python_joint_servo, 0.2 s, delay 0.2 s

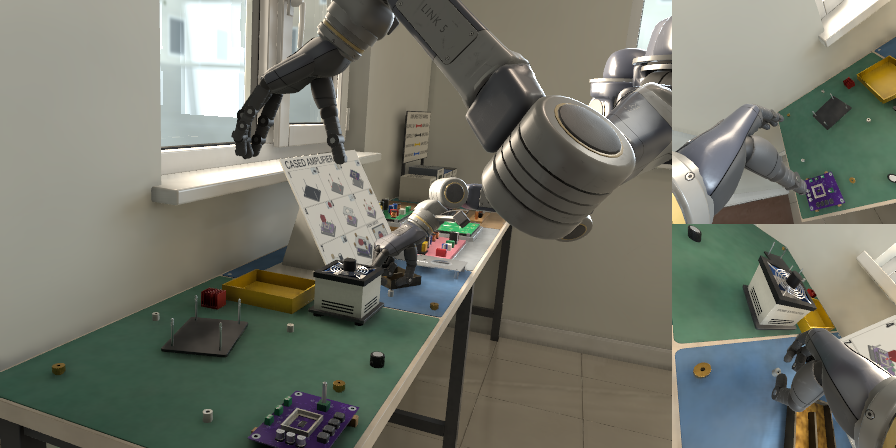R joints 69 41 -91 99 51 -55 -15, 481 -152 20, 7 6 -100, 76 64 9, 10, tips 17 29 107, 18 65 108, 6 43 74, -10 40 66, -22 39 59. L joints 56 83 -51 95 65 -97 26, 529 302 327, 0 0 -100, -100 0 0, 96, tips 15 12 123, 21 -106 124, 4 -106 125, -13 -107 122, -28 -104 102. Torso joints 536. Base. Camera 269 962 386, 28 -94 -21, -95 -30 5
right.servo_j([1.203, 0.707, -1.587, 1.734, 0.887, -0.961, -0.259])
right.gripper.move(0.010)
right.move_thumb(0.017, 0.029, 0.107)
right.move_index(0.018, 0.065, 0.108)
right.move_middle(0.006, 0.043, 0.074)
right.move_ring(-0.010, 0.040, 0.066)
right.move_little(-0.022, 0.039, 0.059)
left.servo_j([0.980, 1.449, -0.898, 1.655, 1.132, -1.685, 0.460])
left.gripper.move(0.096)
left.move_thumb(0.015, 0.012, 0.123)
left.move_index(0.021, -0.106, 0.124)
left.move_middle(0.004, -0.106, 0.125)
left.move_ring(-0.013, -0.107, 0.122)
left.move_little(-0.028, -0.104, 0.102)
torso.move(0.536)
base.move(0.000, 0.000, 0.000)

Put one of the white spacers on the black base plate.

right.servo_j([1.212, 0.680, -1.611, 1.697, 0.876, -0.925, -0.289])
right.move_thumb(0.018, 0.029, 0.106)
right.move_index(0.017, 0.065, 0.107)
right.move_middle(0.006, 0.043, 0.075)
right.move_ring(-0.010, 0.040, 0.065)
right.move_little(-0.021, 0.039, 0.060)
